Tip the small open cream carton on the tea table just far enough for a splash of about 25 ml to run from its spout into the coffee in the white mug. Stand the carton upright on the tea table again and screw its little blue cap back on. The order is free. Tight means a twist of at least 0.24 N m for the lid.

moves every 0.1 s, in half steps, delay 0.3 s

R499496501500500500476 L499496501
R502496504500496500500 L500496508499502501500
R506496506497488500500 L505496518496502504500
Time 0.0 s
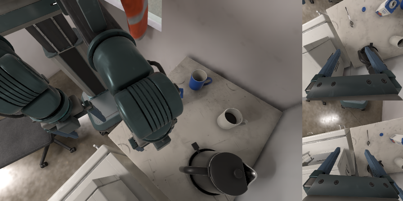C565 R448602278499600500584500554080e428539294 L496602268500600500584500554080e483539290

R510496510496480502500 L509496531494504506500
R516496512496472502500 L514494543492506509500
R517496514494466503500 L516494553489508512500
R520496516494464503500 L517492558488510513500
R522496518494462503500 L516492559486510512500
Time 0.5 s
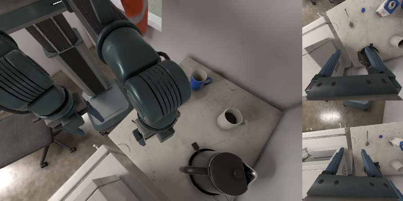C565 R450602279499600499578502563056e429539295 L498602272497600497585505552080e485539294

R522496515494462503500 L514490560485508510500
R523496516496460504500 L512488561483508509500
R522494518494460506500 L510486559483510509500
R522494518493462504500 L510484559482510508500
R522494518494462503500 L509484558480508506500
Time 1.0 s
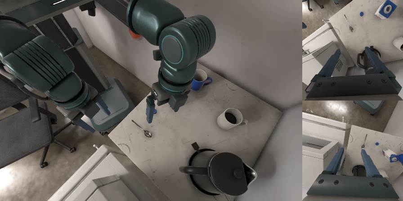C565 R456601283497600493552507585056e435539301 L502600287485598485588520543080e494539314

R522494518496462504500 L507482559480508506500
R522494518494462506500 L507482556479508505500
R522494518494462506500 L506480555479508502500
R520494519494462506500 L504480554479508502500
R520494519496462507500 L501478551480506501500
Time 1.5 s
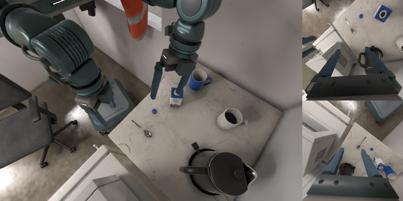C565 R462601288496599487519513597056e441539308 L505597303477593470589532531080e500539336

R520494519496462507500 L501476551479506499500
R522494521494462506500 L500476550477506498500
R522494521494462506500 L501474548477506498500
R522494521496462507500 L500474547479504496500
R520494519495462509500 L498474545477504495500
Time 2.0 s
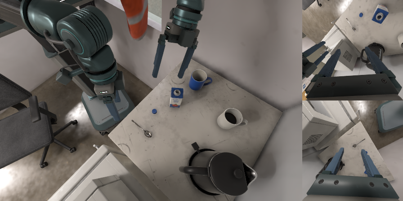C565 R468600293495598481483518597056e447539315 L507592316474585453591538518080e502539357

R519494521495462509500 L497472544479504494500
R520492522495462509500 L497472544479504494500
R520492522495462509500 L497472541480502492500
R520494522495462509500 L497470541479502491500
R519492524495464509500 L495470543480502489500
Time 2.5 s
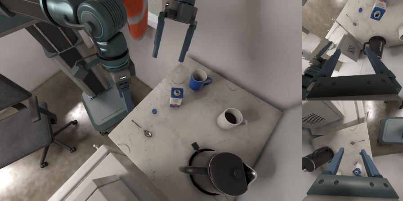C565 R475600298496597475449519584056e452539322 L507586328475575438593536507080e500539376

R519492524495464509500 L494470541480502489500
R520492525495462509500 L494470538480500489500
R520492522495462509500 L494468538481500488500
R519492524495462509500 L494468538481500488500
R519492524493462510500 L494468538480498486500
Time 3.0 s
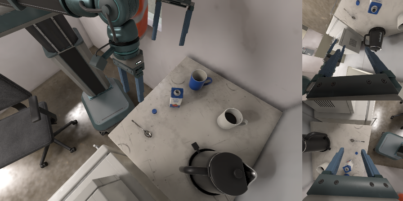C565 R481598304497595469422517560056e457539330 L507579339480564425596529499080e496539392

R519492526495464511500 L493468537481498485500
R519492526495464511500 L491468536483498486500
R519492526495464511500 L491468536483498486500
R519492526492464512500 L492468534484498485500
R518492525493466510500 L492470531484496485500
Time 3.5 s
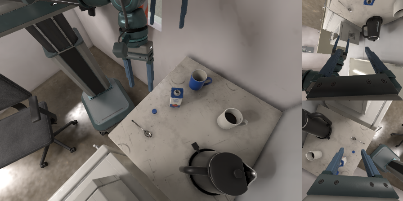C565 R487597310500593464405511530056e461539338 L507571349489552415599516496080e489539406

R515492522495470509500 L492472529487496485500
R512492517496476507500 L492476523490498488500
R507494513497482506500 L495482517493498493500
R503496508499488504500 L496488510496498496500
hold
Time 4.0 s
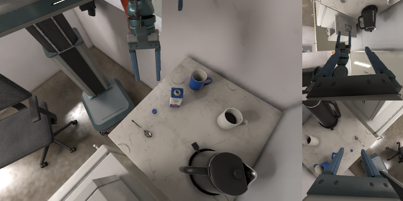C565 R492596317503591459400503499056e465539347 L505565358497541409600502498080e482539417

hold
hold
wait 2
R497496500 L494496500
hold
L494496500
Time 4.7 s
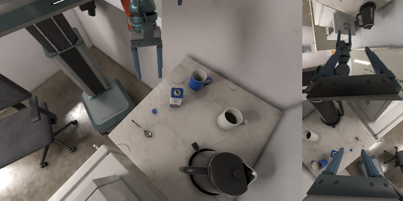C565 R493596318503591458400500492056e466539348 L505563359499538408600500499080e480539419

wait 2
R497498500 L497498500
R497504500e501508501 L496504502e501508501
R497514500e499518501 L496514502e500518500
R497524500e500528503 L497524500e501528501
R497530500e499534501 L497530500e501534499
R497538500e500540500 L496538499e501540499
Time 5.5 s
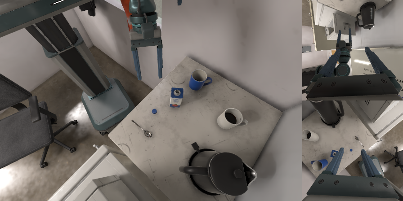C565 R493596318503591458400500492056e466539349 L505563360499538408600500499080e480539419

R497546500e500544497 L496546499e501544499
R496554499e500546494 L497552500e501546499
R496554499e500546494 L497554500e501546499
R496552502e500544497 L496550499e501544499
R496550502e499544501 L494546500e500544500
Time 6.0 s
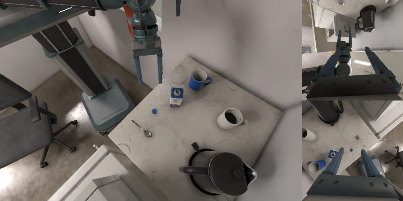C565 R493606318503591459400500492056e466548348 L505573359499539408600500499080e480548419

R497552500e500544500 L496546502e501544501
R497552500e500546500 L497548500e503546500
R497550500e500544500 L497546500e503544500
R497550500e501546501 L497546500e503546500
R497552500e500546500 L496548502e500546500
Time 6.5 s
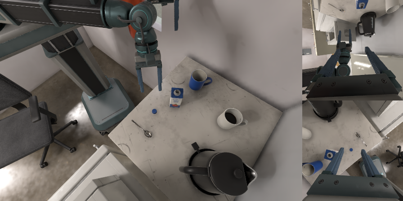C565 R493618318503592460400500492056e466561348 L505586360499540408600500499080e480561419

R497552500496500499500e500546500 L497548500e501546499
R497552500e500546500 L497548500e501546499
R497552500e500544500 L497546500e501544499
R497552500e501546499 L497548500e500546500
R497552500e500546500 L497548500e500546500
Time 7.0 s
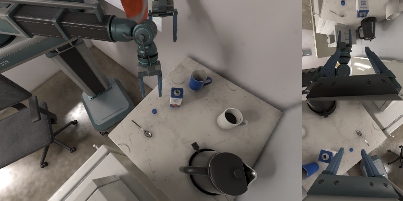C565 R493631318503591460400500492056e466573348 L505599360499540408600500499080e480573419

R497550500e500544500 L497546500e500544500
R497552500e501544499 L494548500e500544500
R497550500e500544500 L494546500e500544500
R497550500e500544500 L497546500e501544499
R497554500e501546499 L497548500e503546500
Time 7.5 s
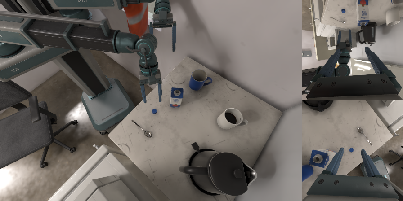C565 R493643318503591459400500492056e466586348 L505611359499540408600500499080e480586419

R499550501e501544499 L497546500e503544500
R497552500e501546499 L497548500e501546499
R497552500e500546500 L497546500e503546500
R497550500e500546500 L497544500e501546501
R497544500e500546503 L497540500e501546501
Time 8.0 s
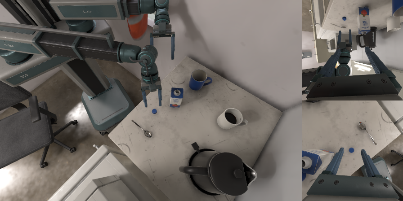C565 R493656318503591459400500492056e466598348 L505624359499540408600500499080e480598419

R497536500e499542507 L497532500e501542501
R497524500e500530506 L497522500e501530501
R497512500e501516501 L497512500e501516501
hold
hold
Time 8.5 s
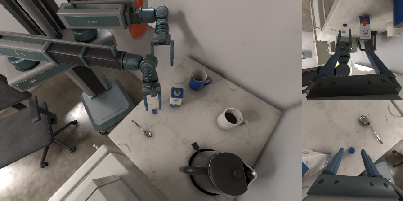C565 R493668318503591458400500492056e466611349 L505635359499538408600500499080e480611419

hold
R497496500 L497494500
R497492500 L497492500
R497490500 L497490500
hold
hold
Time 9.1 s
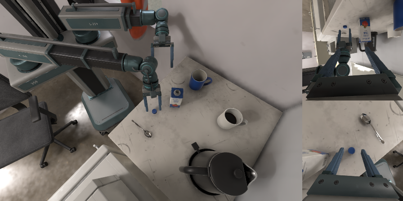C565 R493670318503591458400500492056e466612349 L505637359499538408600500499080e480612419

hold
R499506501508500500500
R500512500517500502500
R501516499524500501500
R503516500528500502500
R501514501531500502500
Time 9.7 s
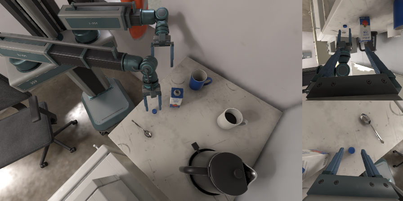C565 R493669318503592460400500492056e466612348 L505636359499538408600500499080e480612419

R501512501530500501500
R499508501528500502500
R497504500526500502493
R497500500518500501500
R497498500513500501500
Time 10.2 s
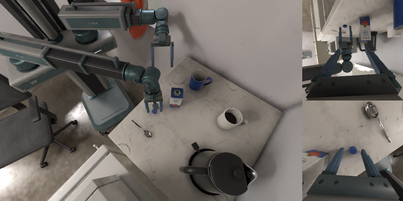C565 R494674318501599484400500492056e468612335 L505636359499538408600500499080e480612419

hold
R497498500503500500493
hold
R497498500500500500493
hold
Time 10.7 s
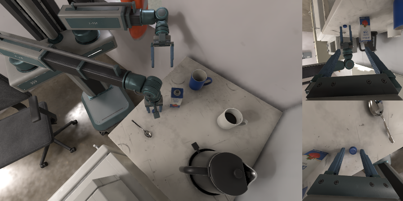C565 R494674318500600499400500492049e470612326 L505636359499538408600500499080e480612419

R497498500500500500493
hold
R497498500500500500493
hold
hold
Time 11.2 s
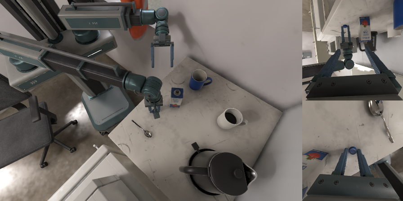C565 R494674318500600500400500492028e470612326 L505636359499538408600500499080e480612419

hold
R497498500500500497493
R497498500500500497504
R497498500500500500500
hold
hold
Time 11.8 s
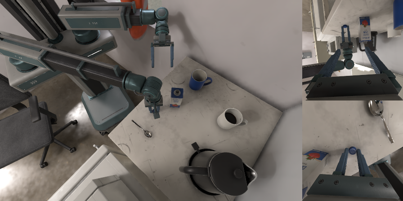C565 R494674318500600500400500492026e470612326 L505636359499538408600500499080e480612419

hold
hold
R497498500493500499500
R497496500486500498500
R497494500477500498500
R497490500472500498500
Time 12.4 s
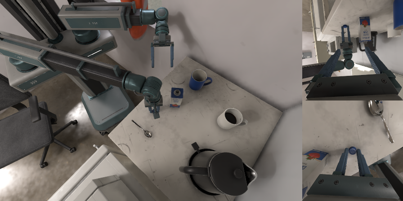C565 R494674318500600500400500492026e470612326 L505636359499538408600500499080e480612419

R497486500466500498500 L503498497500502500500
R493478502463498498500 L508496491
R472476504466498498500 L517496485500504500500
R446476507472496498500 L519496482
R418484514483494500500 L523496478500504500500
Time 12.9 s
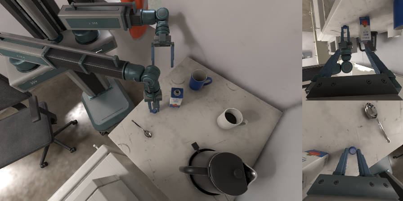C565 R494673318502597475400500492026e468612338 L506636359498538408600500498080e481612419

R401496517497494503500 L523496475499504499500
R394506521509494505500 L525496474499504499500
R395510524514492505500 L525498474500504500500
R396512528518492504500 L525498474500506500500
R396512531520490502500 L525498474
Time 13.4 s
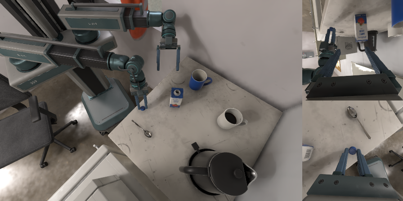C565 R476670321503592461401498488026e451612350 L512636353495538408600500495080e489612415

R396510534520490502500 L523496472500504500500
R398510538521490501500 L523496472500504500500
R401508544523488499500 L521496475499504499500
R402506548527486498500 L518496478499504499500
R411502551528482496500 L511496483
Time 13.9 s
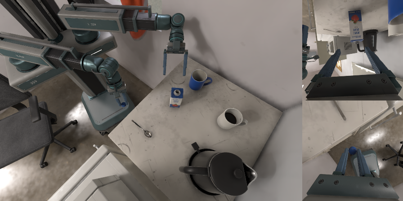C565 R449673329503597477402498479026e425612350 L519636346491538408600500490080e499612409

R428500547531482494500 L507498487500502500500
R454496542531482491500
R477492536529480489500
R499486527528480485500
R513480518528482482500
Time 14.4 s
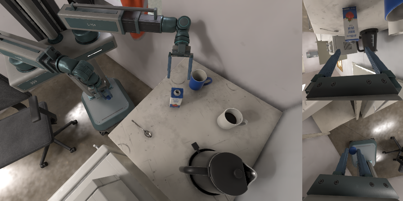C565 R427674341508600503406509466026e400612349 L523636341489538408599500487080e505612404

R530478506526482481500
R545474496522482480500
R552472489521484478500
R548474485518488481500
R536478485512492484500
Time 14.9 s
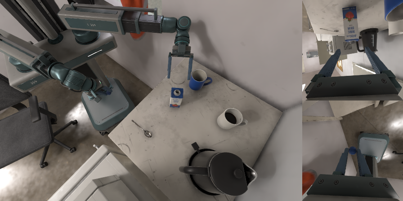C565 R430670346519593530417532455026e395612340 L523636341489538408599500488080e505612404

R525482488508494488500
R511490494
hold
hold
hold
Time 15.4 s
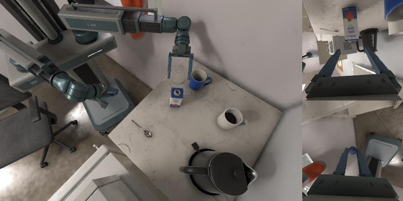C565 R441665342529585544427549453026e401612329 L523636341489538408599500488080e505612404

hold
hold
R497496500
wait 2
R497500500 L499500501
R497512500e497516500 L499512501e500516500
R497530500e497532500 L497530500e500532500
R497546500e500542503 L499546499e500542497
R497556500e502546504 L499556499e498546496
R497554500e502546504 L497554500e500546497
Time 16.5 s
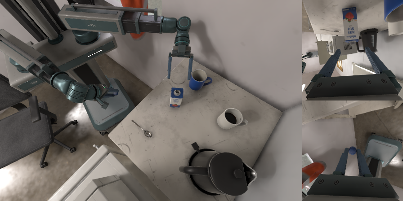C565 R441666342529585544427549453026e401613329 L523637342489538408599500488080e505613404

R497552500e501546501 L497550500e499546499
R499550501e501544501 L499548501e500544500
R499546501e499546499 L499542501e500546500
R497532500e497540494 L497530500e500540503
R497514500 L497512500
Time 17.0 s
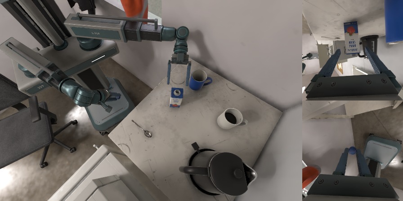C565 R441679342528586542426548452026e401625329 L523650341489539409599500488080e505625404

hold
hold
hold
L499498499
L495502487503500500500
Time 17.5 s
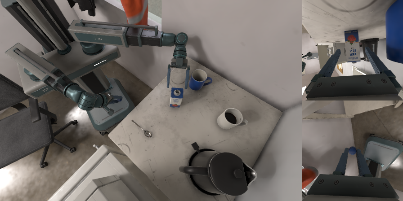C565 R441686342529585544427549453026e401633329 L523657341489538408599500488080e505633404

L495508473506500500500
L493518461510500498500
L490526455514498497500
L490528452516498498500
L492524451513498498500
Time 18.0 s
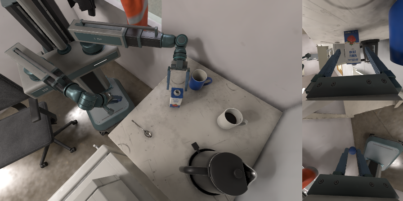C565 R441686342529585544426549453026e401633329 L523658337489540409599500488080e505633401

L493512452507500498500
L493504458503500500497
L495498470
L495498479
hold
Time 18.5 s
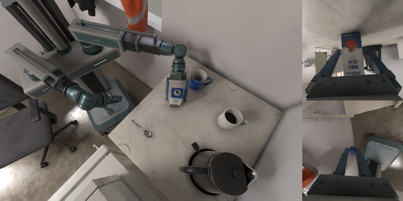C565 R441686342529585544427549453026e401633329 L521664325490550414599500488080e503633388

L497496497
L499496501499500499497
hold
L497498500500500500497
hold
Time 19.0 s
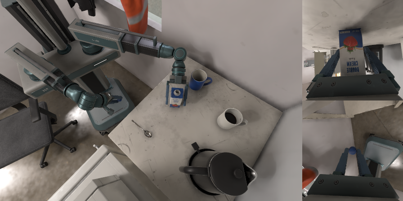C565 R441686342529585544427549453026e401633329 L521664321490550414599500489074e503633384

L497496500500500500497
hold
L499496501500500500497
hold
L499498501500500500497
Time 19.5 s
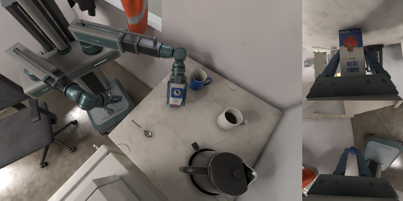C565 R441686342529585544427549453026e401633329 L520664321490550414599500489068e503633384

hold
L497496500500500500497
L497496500
L497496500500500500497
hold
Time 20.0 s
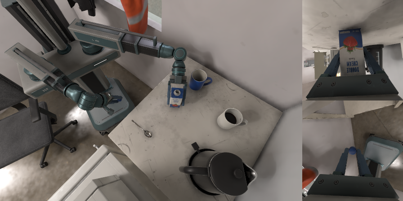C565 R441686342529585544427549453026e401633329 L521664321490550414599500489059e503633384

L499498501499500499497
hold
L499498501500500500497
hold
L499498501500500500497
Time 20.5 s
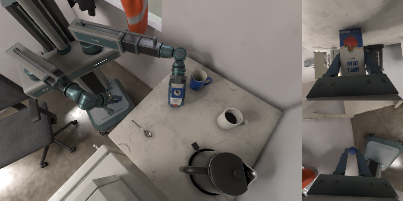C565 R441686342529585544427549453026e401633329 L520664321490550414599500489055e503633384

hold
hold
L499498501500500500497
L497496500499500499500
L499482499492500500500
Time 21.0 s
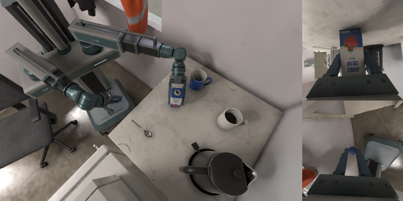C565 R441686342529585544427549453026e401633329 L521664321490550414599500489054e503633384

L499468499484502502500
L497462500482502502500
L497462500483500500500
L497474500489500500500
hold
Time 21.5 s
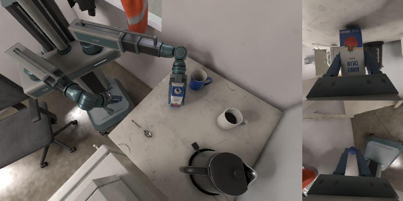C565 R441686342529585544427549453026e401633329 L521661321489544411599500488054e504633385

L497494500
hold
hold
hold
hold
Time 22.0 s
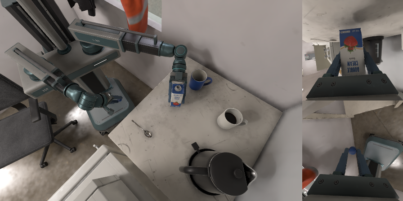C565 R441686342529585544426549453026e401633329 L521657320489538408599499488054e504633387

hold
hold
L501496484500496503500
L503498465502494507500
L511498445503494517500
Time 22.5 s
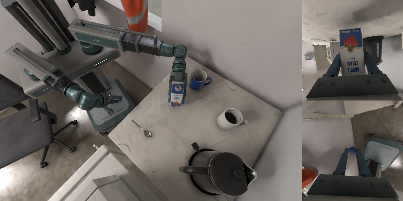C565 R441686342529585544426549453026e401633329 L521657320489538408599499488054e504633387

L518496434504494525500
L524496434504492531500
L524494440505492535500
L528494450505494538500
L530492457505494538500
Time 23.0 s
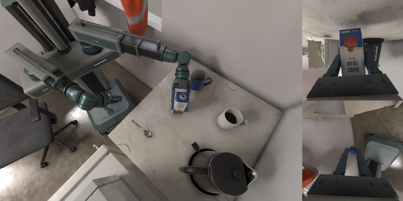C565 R441686342529585544426549453026e401633329 L524657308488538408599514493054e507633378

L534490464504492537500
L535486469504492537500
L537484472502494538500
L539482476502494538500
L543480480501494537500
